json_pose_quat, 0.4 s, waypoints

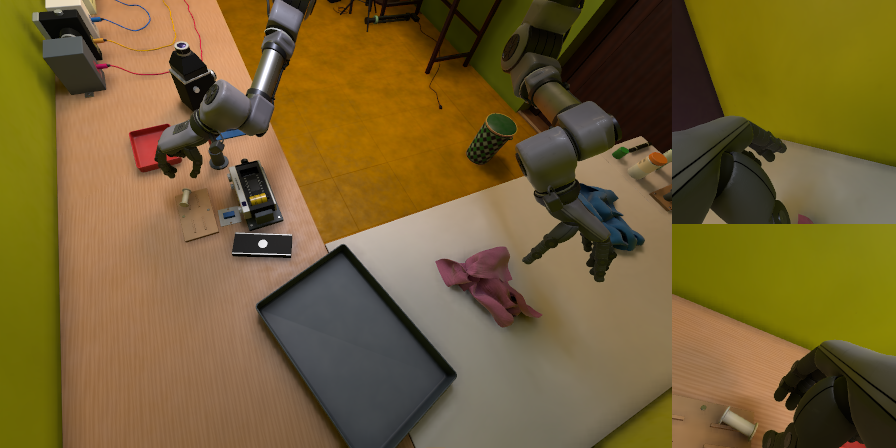R 426 -545 82, 16 -12 -98, 19 -97 15, 30, tips 15 24 124, 22 70 126, 5 69 125, -11 40 66, -27 38 59. L 583 275 209, 49 10 -87, -16 -97 -20, 96, tips 15 12 123, 26 -105 124, 5 -106 125, -16 -106 122, -40 -102 103. Base. Camera 845 -187 694, -49 4 -87, -12 99 11
{"right": {"position": [0.426, -0.545, 0.082], "rotation": [0.070, 0.990, 0.099, 0.073], "gripper": 0.030, "thumb": [0.015, 0.024, 0.124], "index": [0.022, 0.070, 0.126], "middle": [0.005, 0.069, 0.125], "ring": [-0.011, 0.040, 0.066], "little": [-0.027, 0.038, 0.059]}, "left": {"position": [0.583, 0.275, 0.209], "rotation": [0.076, -0.961, 0.102, -0.245], "gripper": 0.096, "thumb": [0.015, 0.012, 0.123], "index": [0.026, -0.105, 0.124], "middle": [0.005, -0.106, 0.125], "ring": [-0.016, -0.106, 0.122], "little": [-0.040, -0.102, 0.103]}, "base": [0.000, 0.000, 0.000]}

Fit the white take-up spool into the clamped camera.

{"right": {"position": [0.460, -0.548, 0.026], "rotation": [0.001, 0.995, 0.100, 0.001], "gripper": 0.031, "thumb": [0.015, 0.023, 0.124], "middle": [0.005, 0.068, 0.125]}, "left": {"position": [0.583, 0.275, 0.210]}}
